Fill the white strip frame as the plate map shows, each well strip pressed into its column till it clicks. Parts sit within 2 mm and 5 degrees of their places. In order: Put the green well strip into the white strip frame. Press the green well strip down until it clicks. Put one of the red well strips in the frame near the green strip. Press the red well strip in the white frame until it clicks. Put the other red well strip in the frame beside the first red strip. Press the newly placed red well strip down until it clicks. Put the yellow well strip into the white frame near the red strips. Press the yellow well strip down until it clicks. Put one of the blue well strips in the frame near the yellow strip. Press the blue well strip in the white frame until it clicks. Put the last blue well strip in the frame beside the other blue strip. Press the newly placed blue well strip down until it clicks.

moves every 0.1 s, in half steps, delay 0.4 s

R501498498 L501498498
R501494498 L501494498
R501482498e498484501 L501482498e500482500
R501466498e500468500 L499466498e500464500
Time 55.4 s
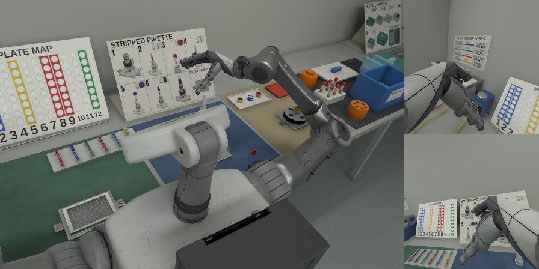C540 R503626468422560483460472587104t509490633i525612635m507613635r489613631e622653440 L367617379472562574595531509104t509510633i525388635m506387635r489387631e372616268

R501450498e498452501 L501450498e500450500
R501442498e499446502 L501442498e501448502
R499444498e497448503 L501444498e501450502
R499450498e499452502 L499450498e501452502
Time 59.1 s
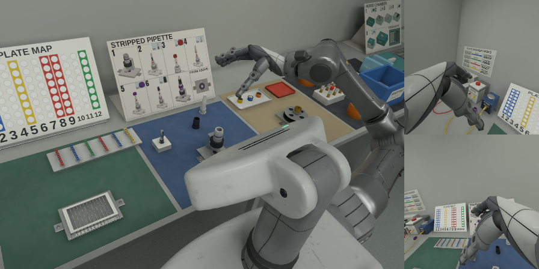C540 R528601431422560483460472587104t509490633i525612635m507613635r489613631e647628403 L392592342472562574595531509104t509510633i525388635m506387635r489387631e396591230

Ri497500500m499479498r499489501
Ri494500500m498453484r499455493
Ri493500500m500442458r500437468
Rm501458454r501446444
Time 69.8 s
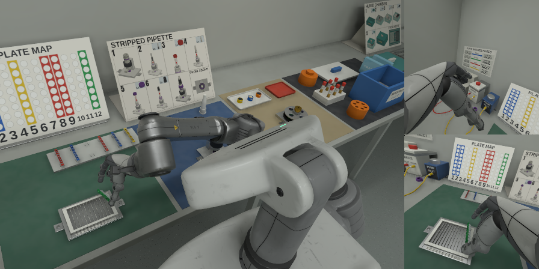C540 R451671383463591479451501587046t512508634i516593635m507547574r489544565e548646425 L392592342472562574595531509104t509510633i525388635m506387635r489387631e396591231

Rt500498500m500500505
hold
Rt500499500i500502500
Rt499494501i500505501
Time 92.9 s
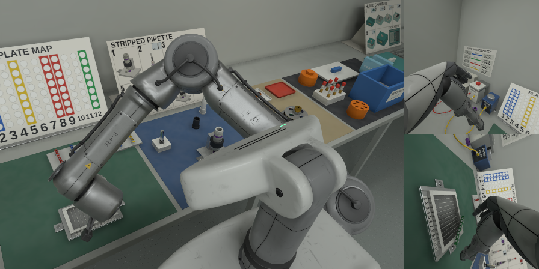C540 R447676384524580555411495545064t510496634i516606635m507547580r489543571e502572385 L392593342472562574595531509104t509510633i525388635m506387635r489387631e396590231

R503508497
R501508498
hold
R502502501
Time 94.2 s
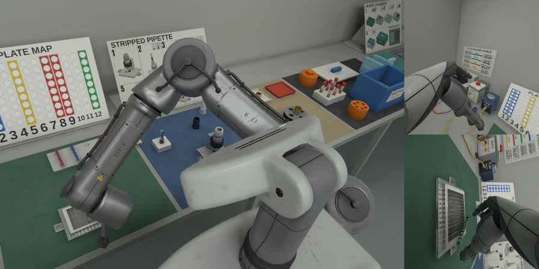C540 R447680384517576562405496530064t510496634i516606635m507547580r489543571e502575387 L392592342472562574595531509104t509510633i525388635m506387635r489387631e396590231

R502502499498500501500
hold
hold
hold
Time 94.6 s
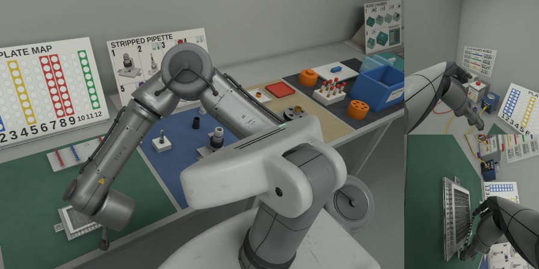C540 R447684384515578561405495530064t510496634i516606635m507547580r489543571e501578388 L391593342472562574595531509104t509510633i525388635m506387635r489387631e396590231

Rt501504500i500496500
Rt501507500i500492500
Rt502510500i500490500
Rt501505500i500495500
Rt500501500i500499500
Rt500504501i500495501m500500499r500500499
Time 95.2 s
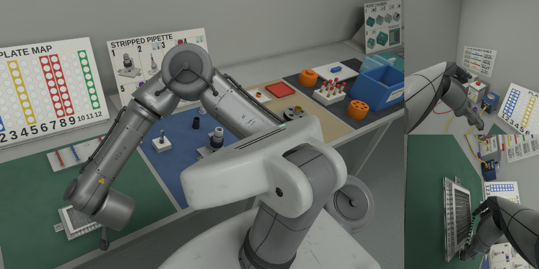C540 R446684384516578560405496530063t510497634i516605635m507547580r489543571e501579388 L392592342472562574595531509104t509510633i525388635m506387635r489387631e396590231

R504494499m500500497r500500497
R504486499t500505500m500500496
R502478499t500505500r500500497
R502472501496502501500t500505500m500500497r500501498
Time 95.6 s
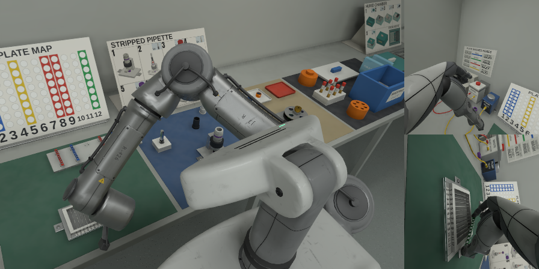C540 R446684384516578560405496530053t511503634i516598635m507547580r489543571e501579388 L392592342472562574595531509104t509510633i525388635m506387635r489387631e396590231

R502474501488506503500t500505500i500495500r500501498
R503480503481510507500t500505500m500500498
R504486505474514510500
R504488505470516511500
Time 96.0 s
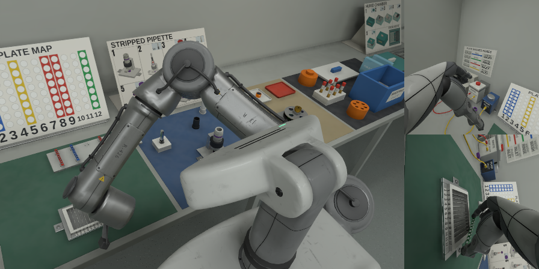C540 R447682384515578560405496530052t511504634i516597636m507547576r489543568e502577388 L392592342472562574595531509104t509510633i525388635m506387635r489387631e396590231

R504488505466518514500
R505488505466518514500
R505488505467518516500
R505490503469518517500
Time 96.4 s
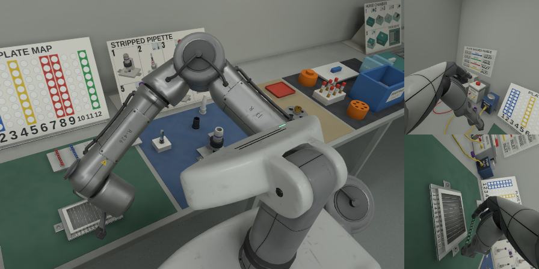C540 R447678384516586549407496537052t511504634i516597636m507547574r489544566e507575394 L392592342472562574595531509104t509510633i525388635m506387635r489387631e396590231

R505492503469518517500
R507492504470516519500
R509492504470516519500
R509492504471518521500
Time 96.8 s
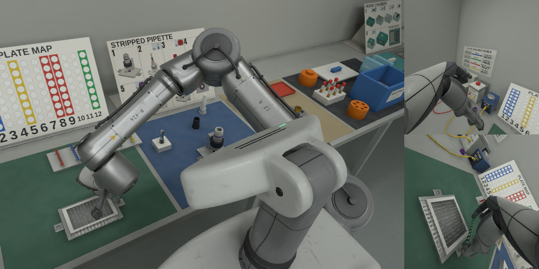C540 R447677384512596526413497549052t511504634i516597636m507547574r489544566e517576404 L392592342472562574595531509104t509510633i525388635m506387635r489387631e396590231

R509492502471518521500
R509494502471516523500
R511496501473516522500
R513496501474518524500
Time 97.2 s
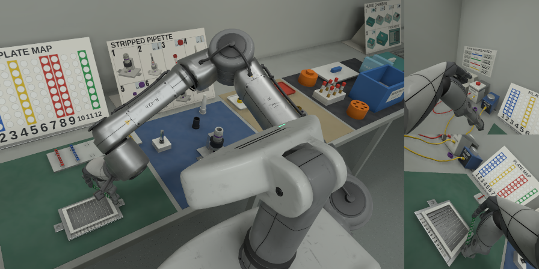C540 R447675384501600504420498560052t511504634i516597636m507547574r489544566e526580413 L392592342472562574595531509104t509510633i525388635m506387635r489387631e396590231

R513498501475518524500
R512500499476518525500
R514502498477518527500
R514502498477518527500t499505500r500500499
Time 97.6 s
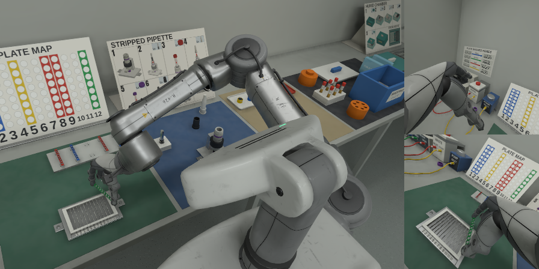C540 R448674384485598484428500569052t511504634i516597636m507547574r489544566e536586421 L392592342472562574595531509104t509510633i525388635m506387635r489387631e396591230

R514502498479516527500t499505500
R513504496480516526500t499505500
R513506496482514524500t499505500
R512506497485512521500t499505500
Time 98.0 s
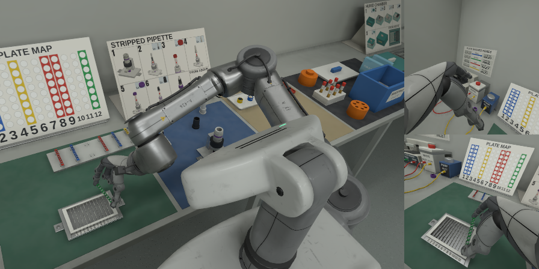C540 R449674383466589471438501578052t511504634i516597636m507547574r489544566e545595428 L392592342472562574595531509104t509510633i525388635m506387635r489387631e396591230

R508510498490510517500t499505500
R507520496t499505500
R505522496t499505500
R504518499t499505501
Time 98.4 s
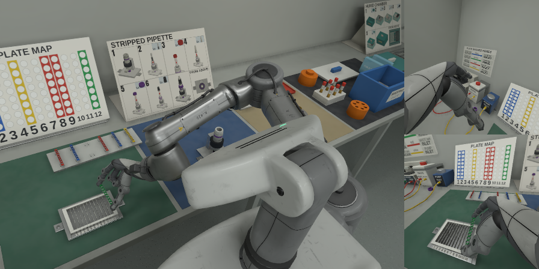C540 R451674383447577464446503584052t511503634i516597636m507547574r489544565e554608432 L392592342472562574595531509104t509510633i525388635m506387635r489387631e396591230

R504512499t499505501
Rt499505500
Rt499505500
Rt499505500
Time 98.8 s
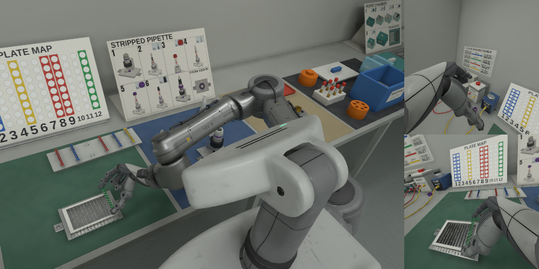C540 R452678382440571463450503586052t511503633i516597636m507547574r489544565e557617433 L392592342472562574595531509104t509510633i525388635m506387635r489387631e396591230

Rt499505500
Rt499505500
R502500499t499505500
R500502500t499505500
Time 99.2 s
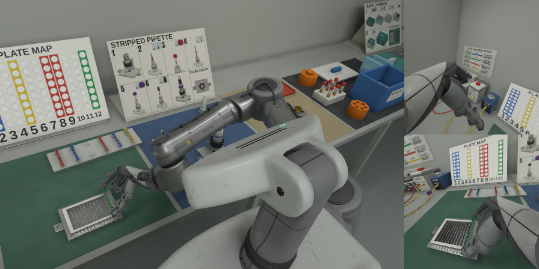C540 R452679382440571463450503586052t511503634i516597636m507547574r489544565e557618433 L392592342472562574595531509104t509510633i525388635m506387635r489387631e396591230

R498506499499500498500t499505500
R498508499t499505500
R499508498t499505500
R502508499502500499500t499505500
R502508499t499505500
R502506499t499505501
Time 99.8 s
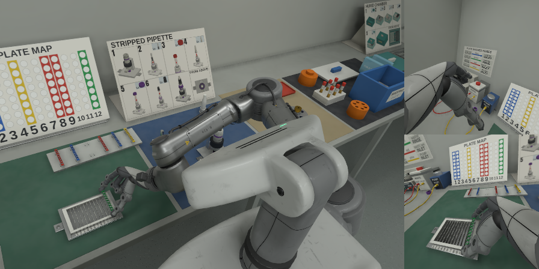C540 R451681382441571463450503586052t511503634i516597636m507547574r489544565e557619433 L392592342472562574595531509104t509510633i525388635m506387635r489387631e396591230

R502504499t499505501
Rt499505500
Rt499505500i500496500
Rt499505500
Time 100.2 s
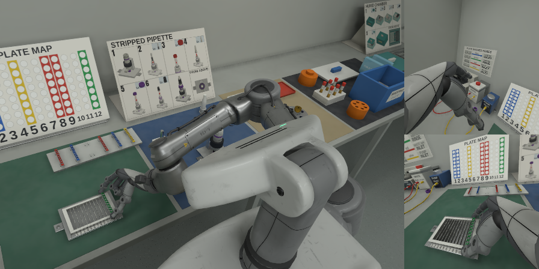C540 R451683382441572463450503586052t511503633i516597636m507547574r489544565e556620432 L392592342472562574595531509104t509510633i525388635m506387635r489387631e396591230

Rt499505500
Rt499505500
Rt499503500i500498500
Rt500500501i500500501
